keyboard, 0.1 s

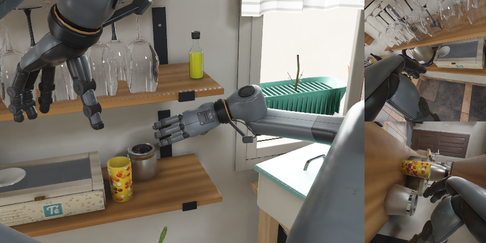R -33 452 953, -63 52 57, -72 -13 -68, 86, tips 17 -4 123, 28 98 125, 6 98 124, -17 98 121. L -179 215 537, 0 100 0, 87 0 -50, 96, tips 17 13 122, 29 -106 123, 6 -107 125, -18 -107 121. Camera 564, -1 40 92, 100 3 0

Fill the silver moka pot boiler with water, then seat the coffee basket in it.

R> d12 r1 s3 q1 z4 index 0 1 0
